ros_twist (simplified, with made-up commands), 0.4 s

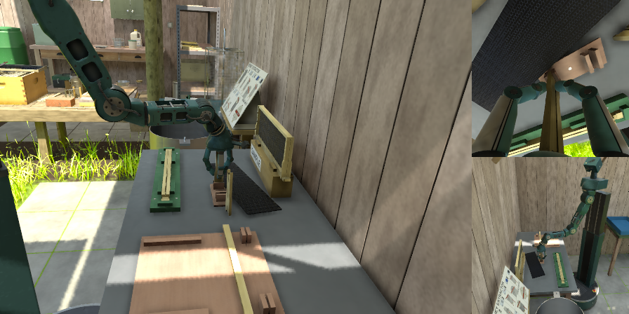R 529 -137 57, 1 -1 -100, -100 7 -1, 18, tips 0 -14 152, 15 9 153, -17 10 152. Base. Camera -162 -922 554, 65 66 -38, 73 -68 5

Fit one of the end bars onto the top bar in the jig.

twist: {linear: {x: 0.000, y: 0.000, z: 0.000}, angular: {x: 0.00, y: 0.00, z: 0.00}}
gripper: {position: 0.008}
thumb: {thumb_x: 0.000, thumb_y: 0.015, thumb_z: 0.001}
index: {index_x: 0.000, index_y: 0.000, index_z: 0.000}
middle: {middle_x: 0.011, middle_y: -0.006, middle_z: 0.000}
cmd_vel: {linear: {x: 0.000, y: 0.000}, angular: {z: 0.000}}
